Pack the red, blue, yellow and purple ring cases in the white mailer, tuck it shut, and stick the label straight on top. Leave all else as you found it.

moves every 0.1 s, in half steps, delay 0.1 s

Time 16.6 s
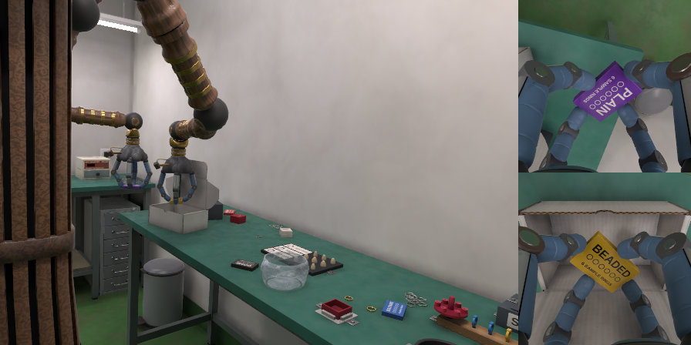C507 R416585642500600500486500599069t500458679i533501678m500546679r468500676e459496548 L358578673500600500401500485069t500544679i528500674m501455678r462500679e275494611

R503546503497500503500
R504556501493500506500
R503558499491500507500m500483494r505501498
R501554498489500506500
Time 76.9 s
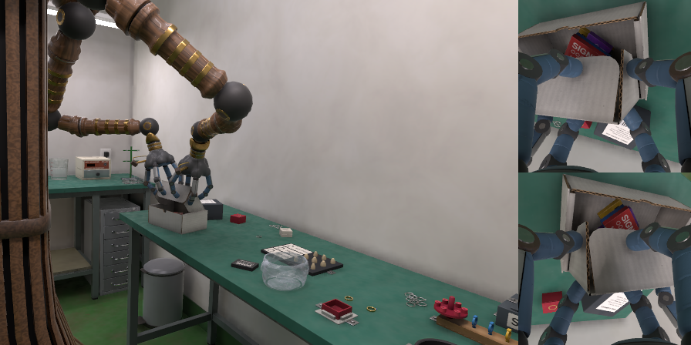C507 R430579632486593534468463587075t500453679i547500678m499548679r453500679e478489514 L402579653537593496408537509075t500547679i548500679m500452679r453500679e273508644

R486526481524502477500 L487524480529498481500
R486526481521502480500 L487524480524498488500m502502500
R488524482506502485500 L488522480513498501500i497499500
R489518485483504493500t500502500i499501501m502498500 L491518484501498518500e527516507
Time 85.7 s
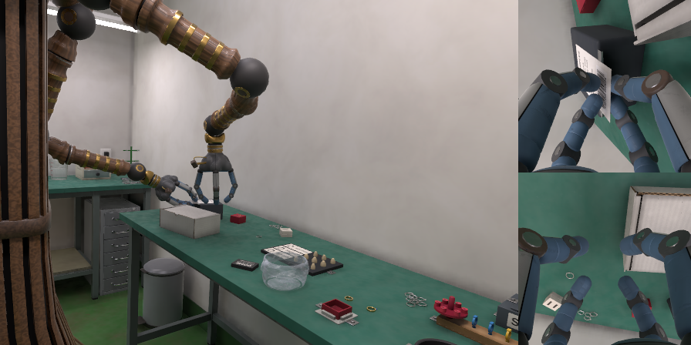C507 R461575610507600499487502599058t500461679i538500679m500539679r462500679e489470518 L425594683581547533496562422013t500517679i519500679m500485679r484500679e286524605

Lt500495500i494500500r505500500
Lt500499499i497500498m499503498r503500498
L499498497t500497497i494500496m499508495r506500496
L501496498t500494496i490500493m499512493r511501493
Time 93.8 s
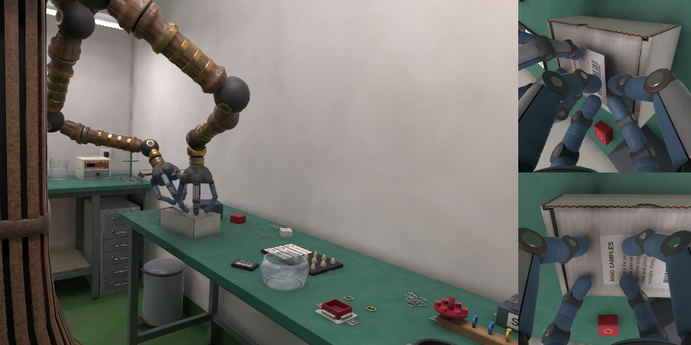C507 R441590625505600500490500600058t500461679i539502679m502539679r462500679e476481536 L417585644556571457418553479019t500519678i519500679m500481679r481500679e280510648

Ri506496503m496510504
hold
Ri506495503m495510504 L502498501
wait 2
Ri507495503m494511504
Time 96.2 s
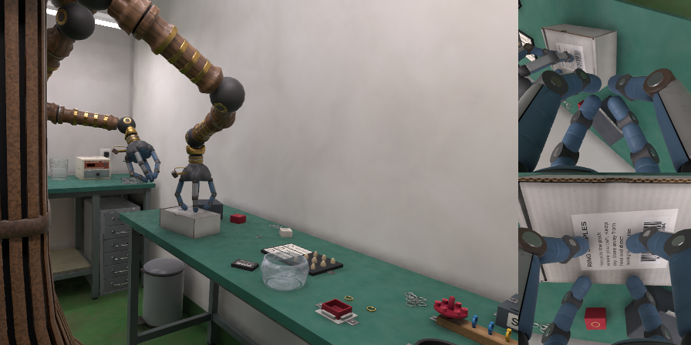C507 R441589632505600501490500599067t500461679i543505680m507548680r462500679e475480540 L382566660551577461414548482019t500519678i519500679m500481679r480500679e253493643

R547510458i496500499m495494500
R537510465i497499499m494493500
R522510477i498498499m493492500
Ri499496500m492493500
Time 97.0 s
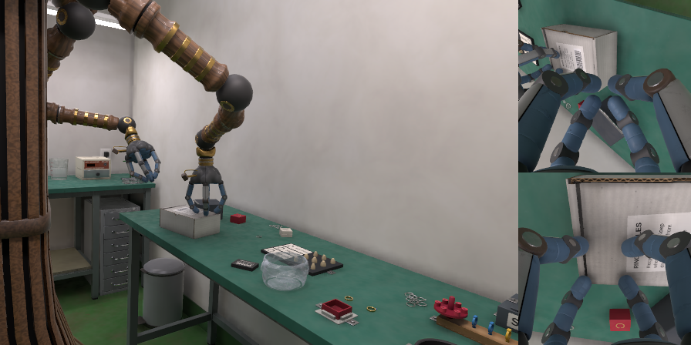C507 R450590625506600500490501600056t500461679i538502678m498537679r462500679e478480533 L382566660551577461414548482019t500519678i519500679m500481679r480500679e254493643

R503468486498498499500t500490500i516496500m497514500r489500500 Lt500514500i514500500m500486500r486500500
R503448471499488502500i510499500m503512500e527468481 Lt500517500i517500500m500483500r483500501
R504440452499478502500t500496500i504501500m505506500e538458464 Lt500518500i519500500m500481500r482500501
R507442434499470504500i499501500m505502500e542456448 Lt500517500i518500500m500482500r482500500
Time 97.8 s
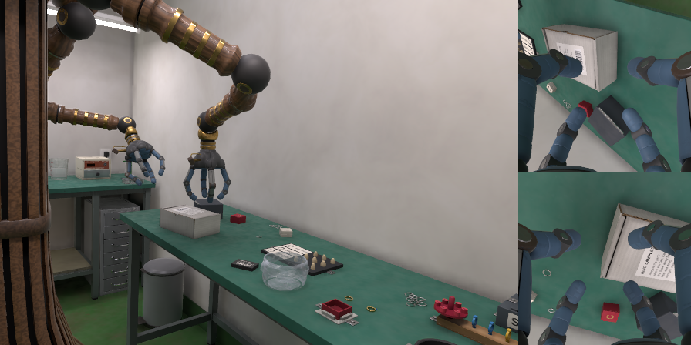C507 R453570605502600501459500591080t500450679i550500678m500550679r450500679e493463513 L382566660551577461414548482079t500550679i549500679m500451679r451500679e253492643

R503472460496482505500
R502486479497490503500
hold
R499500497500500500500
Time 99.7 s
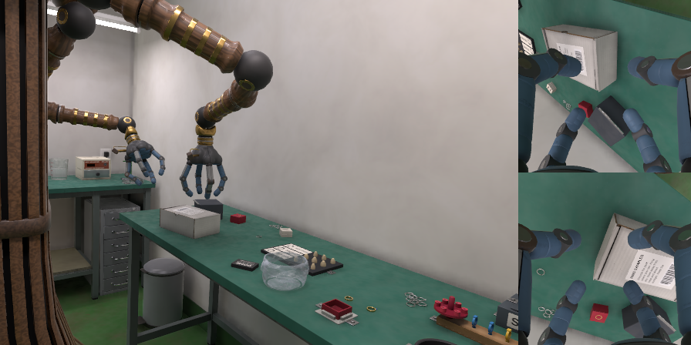C507 R447570609502600499462502593080t500450679i550500678m500550679r450500679e488469523 L382566660551577461414548482080t500550679i550500679m500450679r450500679e253492643

R445538577502530494500e447544584
R447538574502530494500e441542582
R454536561502524494500e447536569
R459534548501518496500e452530554
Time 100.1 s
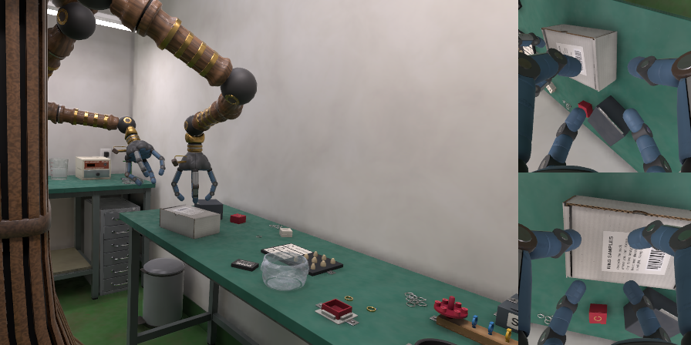C507 R436579626505600498484503599080t500450679i550500678m500550679r450500679e476477541 L382566660551577461414548482080t500550679i550500679m500450679r450500679e253492643

R466536532503510499500e461524538
R473536519
R483532510
R488524504
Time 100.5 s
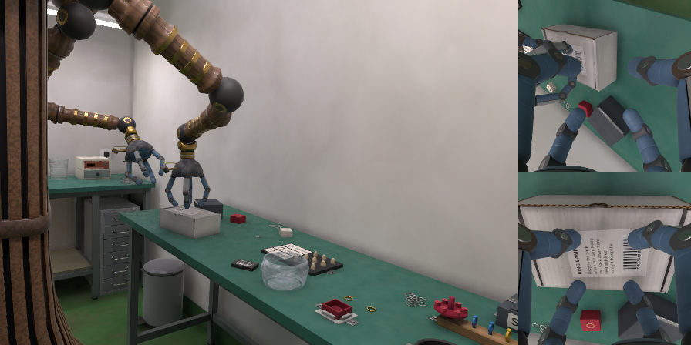C507 R429587633506600498490503600080t500450679i550500678m500550679r450500679e469482548 L382566660551577461414548482080t500550679i550500679m500450679r450500679e253492643

R490514504
R486510507
R481506510i500501501
R480506512m503504502
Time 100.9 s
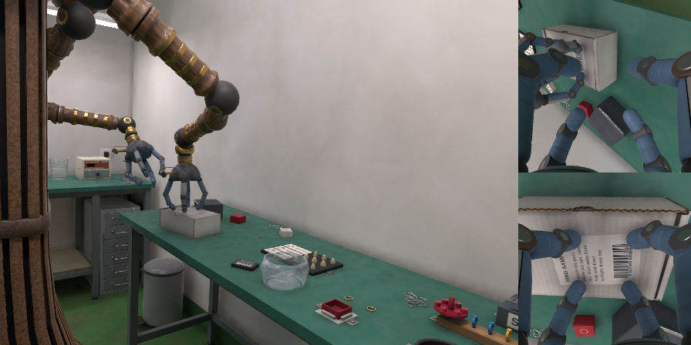C507 R427590635506600499490502600076t500450679i547498677m498546677r450500679e467484550 L382566660551577461414548482080t500550679i550500679m500450679r450500679e253492643

R486504507i503502502m503505502
Ri505503502m503507503
hold
Ri506503502m503508503
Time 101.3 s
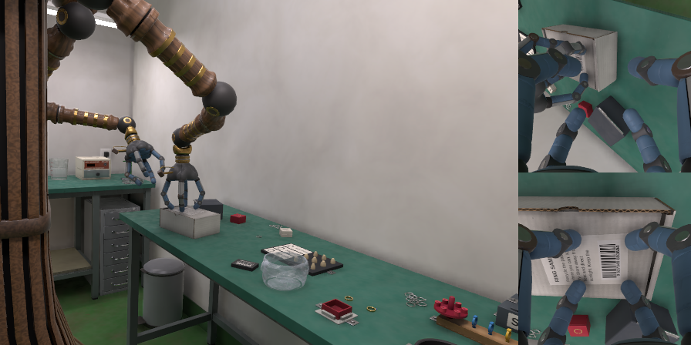C507 R424590637506600499490502600076t500450679i547499678m499546677r450500679e466484551 L382566660551577461414548482080t500550679i550500679m500450679r450500679e253492643

R499502497i507503502m503509503
R501490498m503509503
R504474495m503509503e511484504
R514458482500494500500i500499500m500502500e527474491
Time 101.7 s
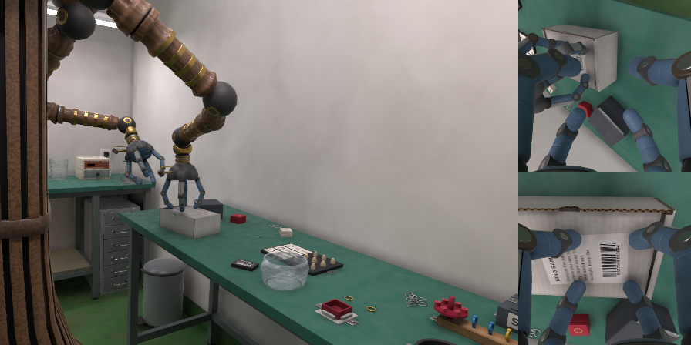C507 R425589637506600499490502600083t500450679i552502680m502553680r450500679e467482551 L382566660551577461414548482080t500550679i550500679m500450679r450500679e253492643

R523448464499488502500i497498499m498497499
R536448441499482504500m498495498
R546450423500476504500
R551450415500474504500e564460420
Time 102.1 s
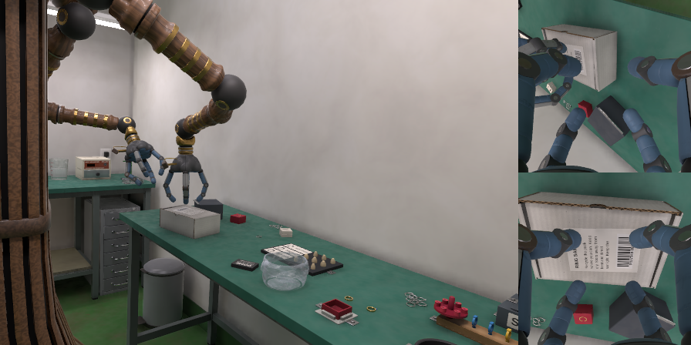C507 R431578628505600500480501598081t500450679i551500679m500551679r450500679e478476538 L382566660551577461414548482080t500550679i550500679m500450679r450500679e253492643

R551450415498474506500e559452422
R545456425498478506500e547456431
R535464439498482506500
R526474457499486504500
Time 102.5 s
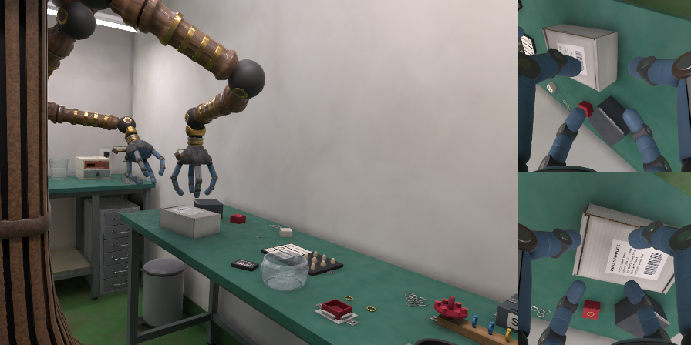C507 R441568611501600501462499593080t500450679i550500679m500550679r450500679e489467521 L382566660551577461414548482080t500550679i550500679m500450679r450500679e253492643

R516482470497490501500
R507492483
hold
hold
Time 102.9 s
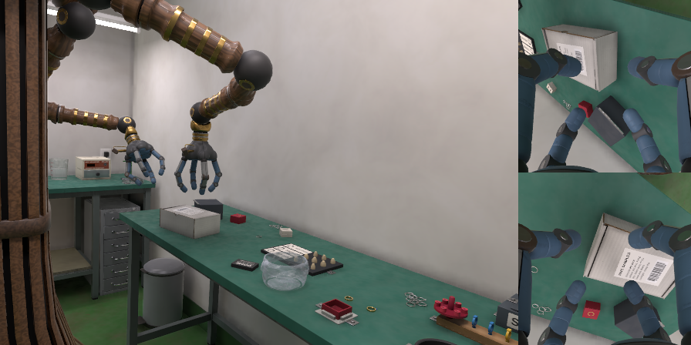C507 R444565606500600500456500590080t500450679i550500679m500550679r450500679e491465518 L382566660551577461414548482080t500550679i550500679m500450679r450500679e253492643

R501498498
hold
hold
hold
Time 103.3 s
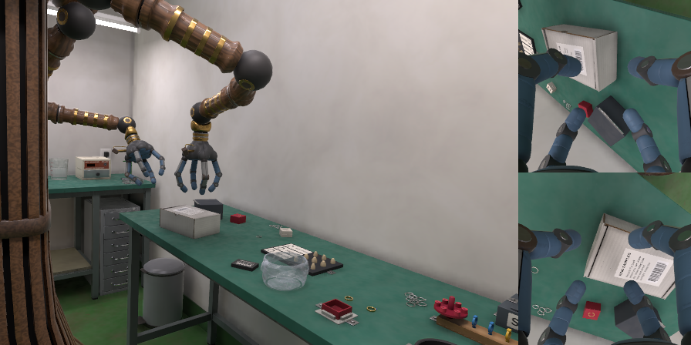C507 R444565606500600500457500590080t500450679i550500679m500550679r450500679e491465518 L382566660551577461414548482080t500550679i550500679m500450679r450500679e253492643

hold
hold
hold
hold
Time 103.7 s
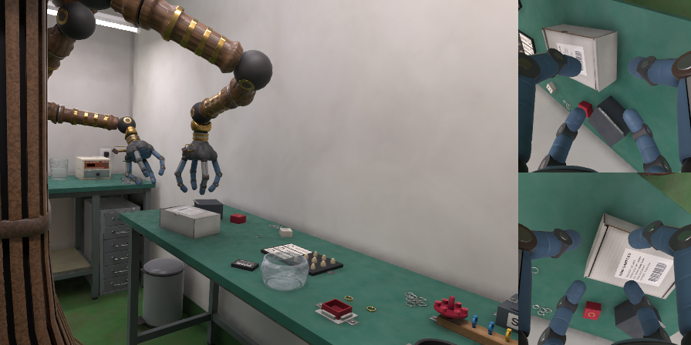C507 R444565606500600500457500590080t500450679i550500679m500550679r450500679e491465518 L382566660551577461414548482080t500550679i550500679m500450679r450500679e253492643

hold
hold
hold
hold
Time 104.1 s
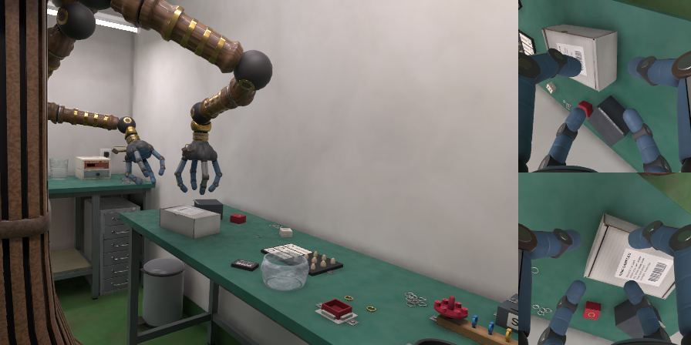C507 R444565606500600500457500590080t500450679i550500679m500550679r450500679e491465518 L382566660551577461414548482080t500550679i550500679m500450679r450500679e253492643

done
